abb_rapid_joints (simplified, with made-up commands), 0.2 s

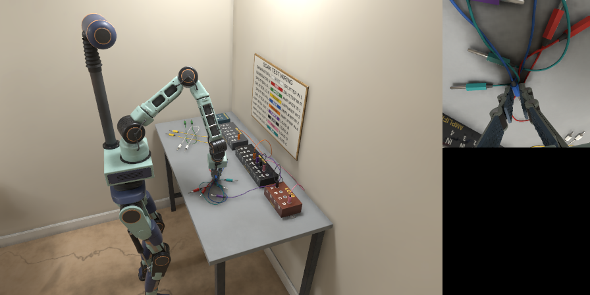R joints -13 51 -38 120 76 53 17, 432 -28 33, 6 38 -92, -99 15 0, 14. Torso joints 441. Base. Camera 41 -1360 1098, 25 80 -54, 95 -30 0
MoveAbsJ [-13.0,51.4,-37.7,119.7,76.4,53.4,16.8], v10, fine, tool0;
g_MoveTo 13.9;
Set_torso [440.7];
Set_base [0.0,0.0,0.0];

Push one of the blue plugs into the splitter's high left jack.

g_MoveTo 0.2;
